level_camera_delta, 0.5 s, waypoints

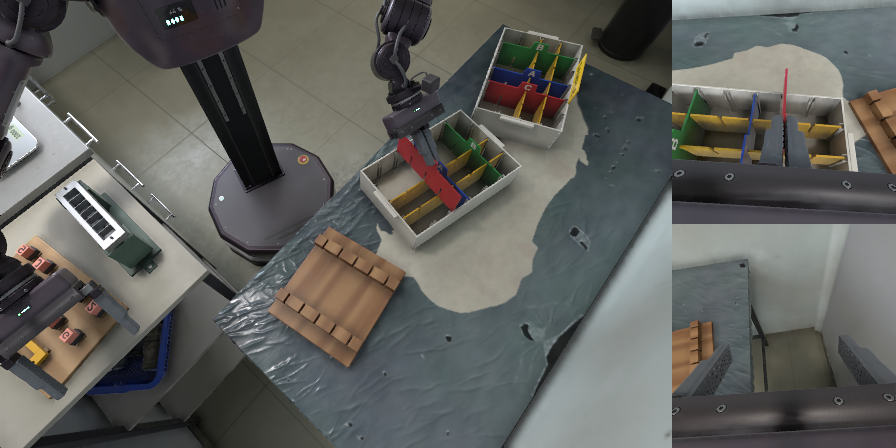R -369 536 47, 55 63 -55, -71 1 -70, 110. L 163 658 445, 43 65 -63, -83 0 -56, 2. Base. Camera 825, -5 91 41, 100 5 0

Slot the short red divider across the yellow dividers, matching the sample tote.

R500500500 L499510502497500499498 B500500500
